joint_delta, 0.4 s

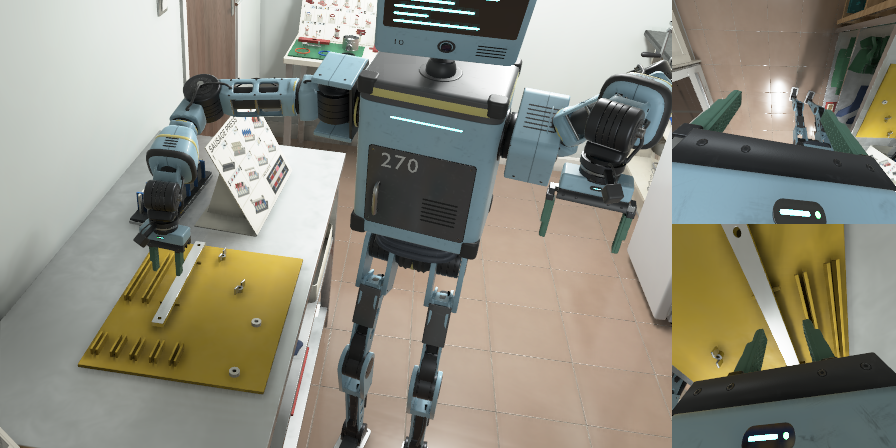R joints 83 79 -101 91 -94 66 8, 369 -539 91, -1 -1 -100, 11 -99 1, 51. L joints -26 144 38 74 134 -93 19, 479 354 506, 0 0 -100, 0 -100 0, 110. Torso joints 517. Base. Camera 1564 244 1130, -81 -24 -54, -33 94 7

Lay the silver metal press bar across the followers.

R508409467427516479451500 L496501500500501501500500 T501 B500500500
